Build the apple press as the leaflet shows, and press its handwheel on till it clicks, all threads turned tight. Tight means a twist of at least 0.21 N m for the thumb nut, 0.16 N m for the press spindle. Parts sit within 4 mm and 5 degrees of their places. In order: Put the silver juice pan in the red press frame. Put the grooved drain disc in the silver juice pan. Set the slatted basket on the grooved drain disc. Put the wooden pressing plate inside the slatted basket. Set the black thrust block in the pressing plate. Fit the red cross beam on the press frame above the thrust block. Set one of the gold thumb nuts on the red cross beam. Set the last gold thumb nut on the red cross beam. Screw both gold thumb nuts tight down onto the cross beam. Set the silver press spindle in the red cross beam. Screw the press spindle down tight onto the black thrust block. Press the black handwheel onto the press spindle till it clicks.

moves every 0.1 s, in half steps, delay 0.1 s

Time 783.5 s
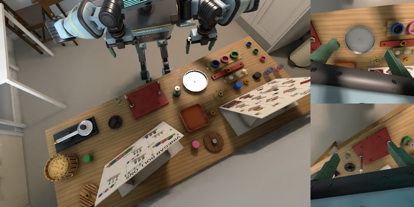C569 R451643373500600500599500511110e381615389 L545658386500600500599500512110e604627429

hold
R500494500e504510490 L500494500e501506493
R501482502e510522472 L498482501e501514480
R501468502e517520467 L498468501e498508475
R500454500e517498478 L500454500e495500476
R498448501498500501500e511472495 L501448502e493492477
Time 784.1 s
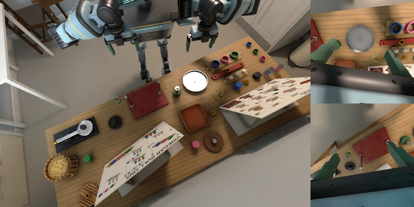C569 R451638374500600500599500511110e383618384 L545652386500600500599500512110e604629426

R499452503e504460505 L501452502e494482485
R500458500e500460506 L500460500498500501500e496472495
R501462497e500460506 L499462498e498466501
R500460500e499458507 L500460500e496460502
R500460500e499458507 L500458500e497456503
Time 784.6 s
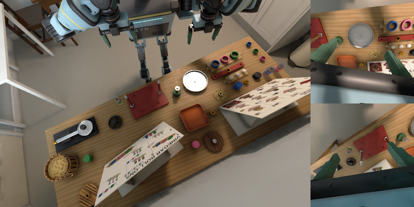C569 R451625374500600499599500511110e385608385 L546640386500600499599500512110e602623423

R499466498e498460505 L500466500502500499500e498458505
R501482497502500499500e497474503 L499482498e500472504
R501498497 L499498498
hold
L500500500
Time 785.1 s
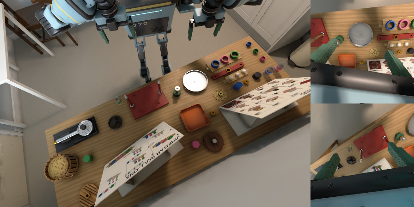C569 R451620373500600500599500511110e384600386 L545634385500600500599500512110e602615424

hold
L500498500
L502506495500500500460
L504524483500500500460e504500505
L505546470500500500460e506498509
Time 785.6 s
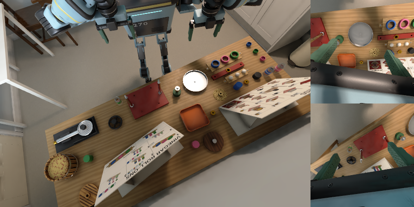C569 R451619373500600500599500511110e385600386 L546636385500600500599500512102e602615424

L508568456500502500460e504502505
L510586451500502500460e501522493
L510596451498500501466e501538487
L510602455e504544490
L508606467e502544488
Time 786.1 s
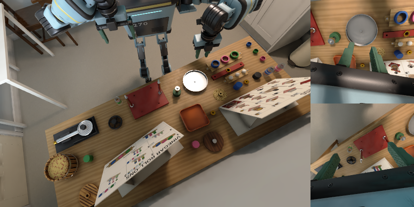C569 R451619373500600500599500511110e385600386 L548660371500600501599500512032e603622422

L504608479e505546496
L503610490e506544500
L501602497e504550498
L500588500
L498568501
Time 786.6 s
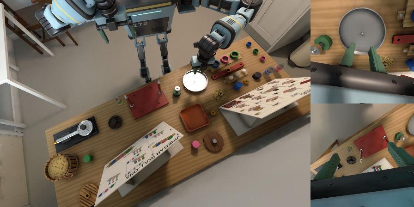C569 R451619373500600500599500511110e385600386 L549687368500600501599500512032e604632422

L498548501
L500530500
hold
L500502500
hold
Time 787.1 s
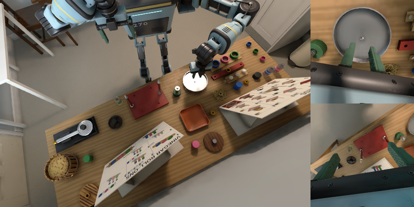C569 R451619373500600500599500511110e385600386 L549696368500600500599500512032e604638422

hold
L500522500
L499546498
L499556498
L500554500
L500544500
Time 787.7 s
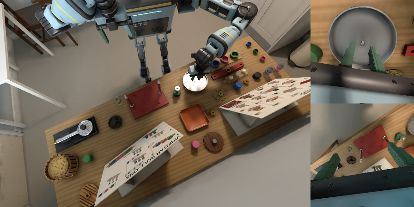C569 R451619373500600500599500511110e385600386 L548706368500600500599500512032e603642421

R500500500 L500532500e497506497
L500516500
hold
L500500500
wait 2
L500500500500502500468
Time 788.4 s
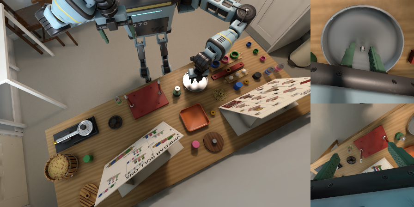C569 R451619373500600500599500511110e385600386 L548712368500600500599500512032e603644421

hold
hold
hold
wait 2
L500496500
L500476500
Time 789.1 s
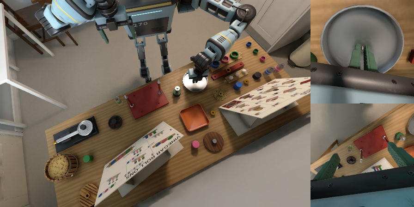C569 R451619373500600500599500511110e385600386 L548712368500600500599500511009e603644421

L500452500
L498438501
L494432500
L484430504
L473434509500498500500
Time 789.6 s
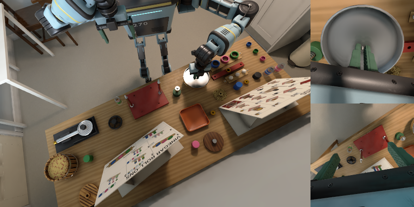C569 R451619373500600500599500511110e385600386 L548697368500600500599500511009e603639421

L456438514500494500500e483470479
L438446518500488500500e475466471
L416458527500482500500
L399470532500478500500
L407482531502478499500
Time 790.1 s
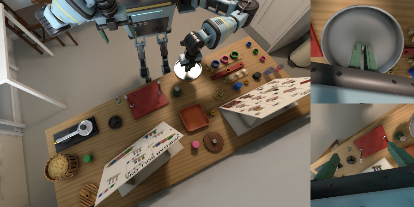C569 R451619373500600500599500511110e385600386 L531683374500600500597500522009e598632415

L420488526500482500500
L443492519501486502500
L462494513501492502500
L481496508
hold
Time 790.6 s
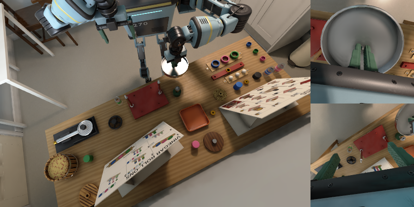C569 R451619373500600500599500511110e385600386 L514681379500600500594500535009e587630404

hold
hold
L499500498500498500500 B501499502
B502496506
B504492513
L500498500 B507488520
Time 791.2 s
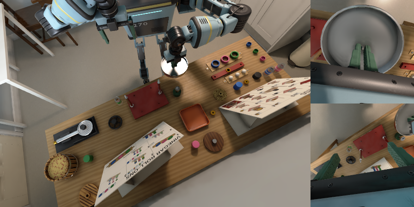C569 R452619372500600500599500513110e385600385 L514681379500600500593500537009e586630404

B509484526
B511480532
B513477538
B515474544
B517471548
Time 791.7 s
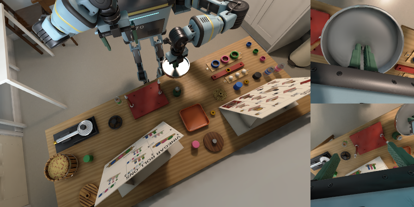C569 R455619363500600500597500524110e387600369 L516681378500600500588500548009e585630411

B518468552
B519467555
B521466557
B521465558
B521464560
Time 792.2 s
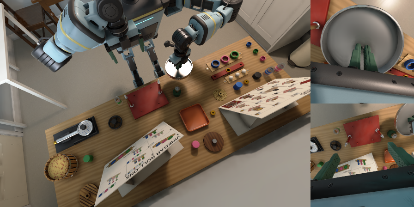C569 R465619347500600500589500546110e398600335 L521681375500600500574500567009e580630424

B521464560
B522464560
B521465558
B520467555
B519469553
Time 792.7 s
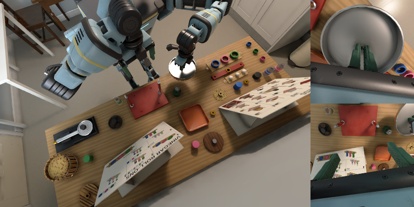C569 R478619334500600500576500565110e416600307 L526681374500600500557500582009e573630435

B517470550
B515472545
B514476540
B512479535
B510482529
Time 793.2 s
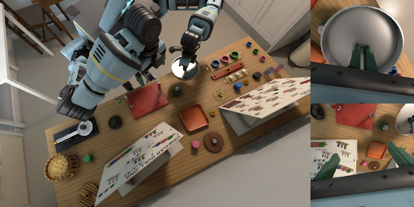C569 R488619327500600500565500576110e430600292 L530681374500600500544500590009e567630441

B508486523
B505490516
B503494510
hold
hold
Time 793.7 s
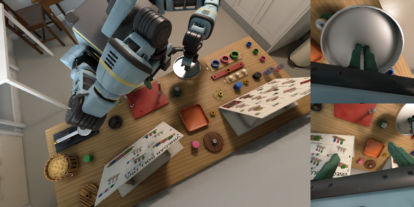C569 R493619324500600500560500580110e438600284 L531681374500600500538500593009e563630444

hold
hold
hold
R483510479500506500460e467494488
R463522457500512500460e430490477
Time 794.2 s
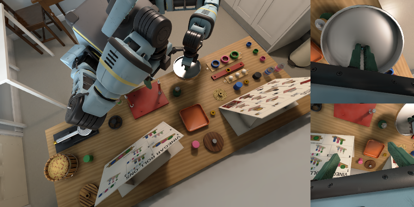C569 R493619324500600500560500580110e438600284 L532681374500600500538500593009e563630444

R443532433500518500460e407504467
R431542416500522500460e399530459
R426546407500524500470e397546460
R423546406500524500500e398552468
R423546406500526500500e398554477
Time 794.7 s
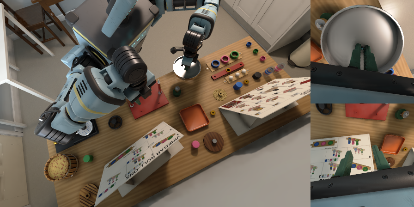C569 R475630303500600500574500567044e414605275 L532681374500600500538500593009e563630444

R423546406500526500500e400554487
R424546408500524500500e408552496
R423548406499524503500e413550503
R424546408498526501500
R423546406498526501500
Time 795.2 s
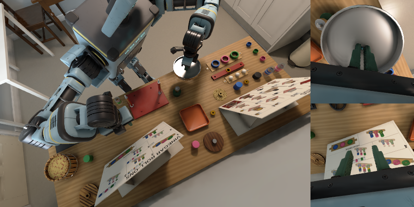C569 R454643277500600500588500547044e387620272 L532681374500600500538500593009e563630444

R424546408500524500500
R424546408500524500500
R423546406498526501500
R426544407498526501500
R426544407498524501500
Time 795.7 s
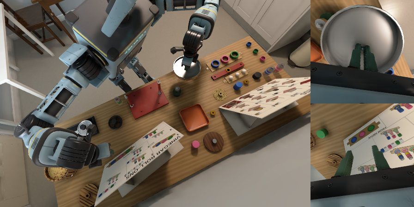C569 R430658249500600500598500522044e366632279 L532681374500600500538500593009e563630444

R426546407500524500500
R425546405500524500500
R425546405498526501500
R428546406498526501500
R428548406497524499500
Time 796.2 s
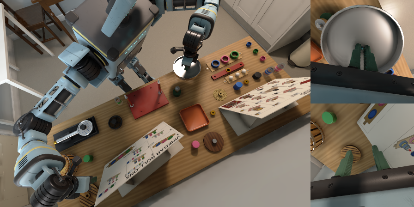C569 R410669226500600501600500500044e361635281 L532681374500600500538500593009e563630444

R431556409497520499500
R439566419498516501500
R456578440
R477582464
R493566483
